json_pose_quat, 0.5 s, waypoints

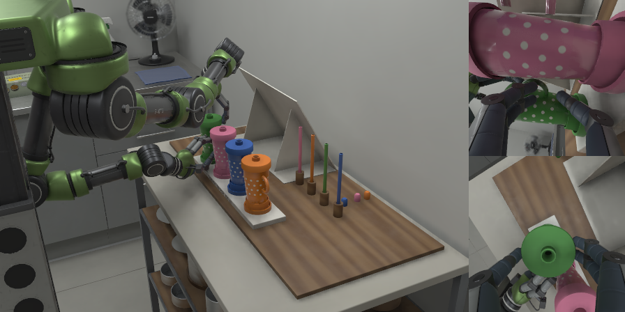R 509 348 1076, 6 16 -99, 92 -38 0, 74, tips 0 -44 145, 12 47 147, -12 46 147. L 491 293 996, 93 33 14, 13 4 -99, 29, tips 0 24 146, 12 -23 146, -12 -23 147. Base. Camera -38 -1155 1698, 35 83 -43, 91 -40 -4
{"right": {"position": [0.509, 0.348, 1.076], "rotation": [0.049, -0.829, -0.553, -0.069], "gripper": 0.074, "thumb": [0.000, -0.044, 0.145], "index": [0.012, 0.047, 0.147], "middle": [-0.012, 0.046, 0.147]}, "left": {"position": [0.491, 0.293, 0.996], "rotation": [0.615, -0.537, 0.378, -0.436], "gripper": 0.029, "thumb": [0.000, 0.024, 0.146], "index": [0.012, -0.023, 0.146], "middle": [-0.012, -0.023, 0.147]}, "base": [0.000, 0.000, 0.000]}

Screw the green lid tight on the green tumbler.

{"right": {"position": [0.508, 0.348, 1.075], "rotation": [0.011, -0.992, -0.088, -0.085], "gripper": 0.059, "thumb": [0.000, -0.031, 0.144], "index": [0.012, 0.034, 0.146], "middle": [-0.012, 0.033, 0.146]}, "left": {"position": [0.491, 0.292, 0.997], "gripper": 0.030, "index": [0.012, -0.023, 0.147]}}
